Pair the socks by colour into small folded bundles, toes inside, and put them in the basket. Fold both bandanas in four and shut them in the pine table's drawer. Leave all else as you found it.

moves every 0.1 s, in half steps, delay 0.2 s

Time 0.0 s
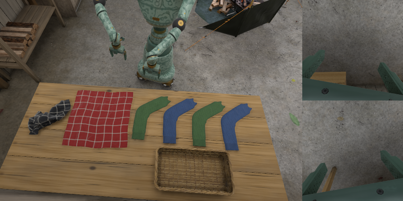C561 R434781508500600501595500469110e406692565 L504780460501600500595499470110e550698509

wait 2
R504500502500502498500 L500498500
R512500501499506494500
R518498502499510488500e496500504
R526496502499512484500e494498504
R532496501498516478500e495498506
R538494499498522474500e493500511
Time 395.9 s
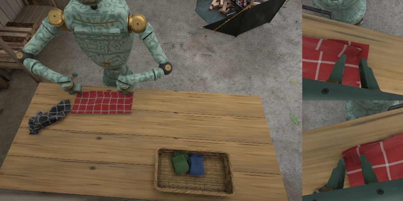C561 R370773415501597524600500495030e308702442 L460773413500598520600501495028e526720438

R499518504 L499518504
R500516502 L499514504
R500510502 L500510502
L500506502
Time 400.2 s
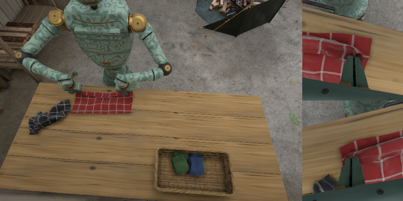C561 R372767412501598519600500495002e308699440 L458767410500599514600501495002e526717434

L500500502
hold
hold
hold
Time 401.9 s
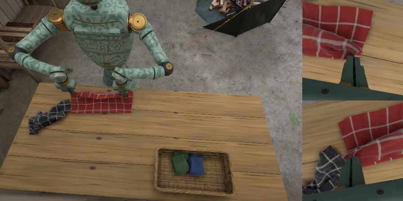C561 R371746397500600498600500495002e307688437 L459746393499600493600500495002e526705426

R506442465479500502500 L507442461480500501500
R508442465480500501500 L506440463478498500500e482492485
R510442467480500501500 L508438467478498500500
R511442469480500501500 L509438469480500501500
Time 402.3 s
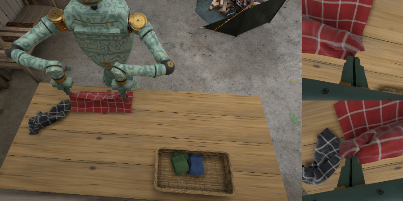C561 R372734389499599483600500495002e308681435 L460734384499598479600500495002e527699423

R513440472482500501500e527494474 L513438470482500501500
R515438472482500501500 L513438472484500501500
R517436472484500501500 L515434472484500501500
R519434473484500501500 L515430472484500501500e486494487
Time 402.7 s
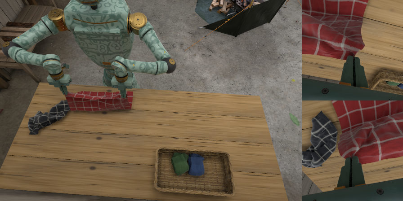C561 R374723382499596472600500495002e309678433 L462723377498595467600500495002e528695422

R519430473484500501500 L517430474484500501500
R521430473484500501500 L519430475484500501500
R523430474484500499500 L521428475482500501500
R524434476484500499500 L521432475482500501500
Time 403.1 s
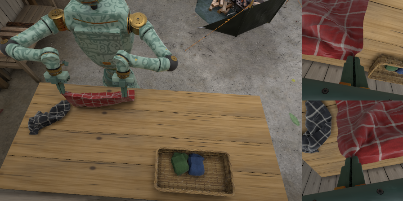C561 R378707375497591459600501495002e313669429 L467707370497590456600500495002e530687422

R526436478484500501500 L522434477484500501500e480504486
R528438480484500501500 L524434480484500501500e480508486
R530440481484500499500 L525438482484498501500
R529444483484500499500 L525442482482498501500
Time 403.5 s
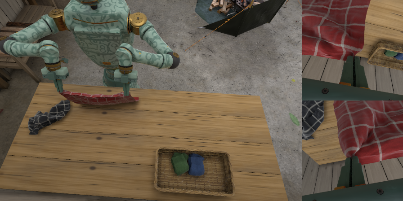C561 R383695370497587451600501495002e317663427 L471695365497585447600500494002e532684422

R531448485484500501500 L527448486482500501500
R532454489484500501500 L530454489484500501500
R534460492486500500500 L532458491487500502500
R534464494490500498500 L532462493492500501500
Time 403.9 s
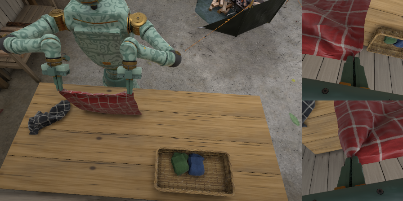C561 R388684365497581441600501495002e323657424 L477684360497578437600500495002e534681423

R536468494494500499500 L532464493494500501500
R538468494494500501500e549514472 L534466494494500501500e478520484
R539470495494500501500 L536468494494500501500
R541470495494500499500 L538470494494498501500
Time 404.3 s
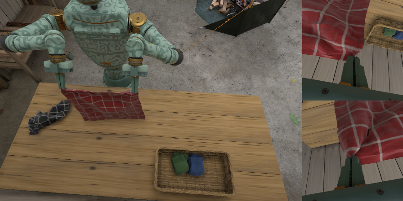C561 R396677362496577436600501495002e331652421 L485676357496574432600500494002e537681426

R541470497494500499500 L539470495492498501500
R541474499494498499500 L539472497492500501500
R543478497492498499500 L541476497494500501500
R545480498492500499500 L541478497494500501500
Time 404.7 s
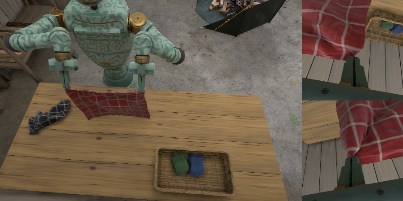C561 R403672360496575434600501495002e337649420 L492672355496571430600500495002e539681428

R547484500494500501500 L543482497494500501500
R542486501494500501500 L541486499494500501500
R528492503 L526492502
hold
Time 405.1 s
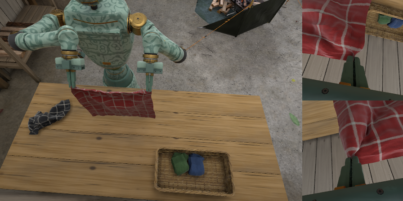C561 R413668359496572430600501495002e346646418 L501668353496568427600500495002e542681431

L499496506498498500500
hold
hold
hold
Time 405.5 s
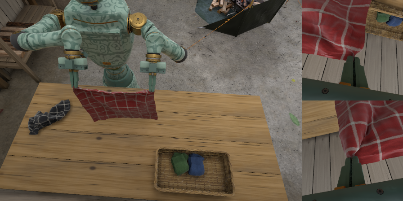C561 R415668358496571429600501495002e349646418 L503667353496567426600500495002e543682432

hold
R501496508 L499496506
L499494506
Le467518468
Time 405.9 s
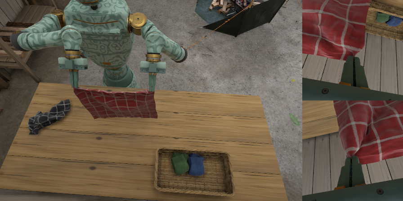C561 R415668358496571429600501495002e349646417 L503667353496567426600500495002e543682433

hold
L499498506
hold
hold
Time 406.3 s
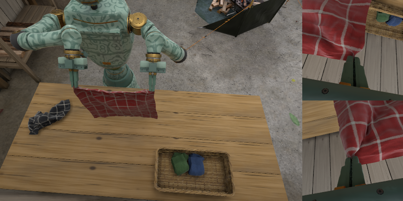C561 R415667358496571429600501495002e349646418 L503667353496567426600500495002e542682432

hold
hold
hold
hold
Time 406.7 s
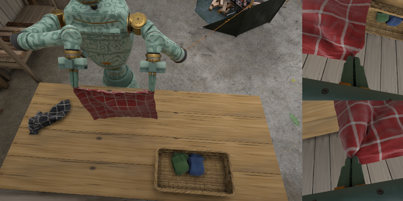C561 R415667358496571429600501495002e349646418 L503667353496567426600500495002e542682432

hold
hold
hold
hold
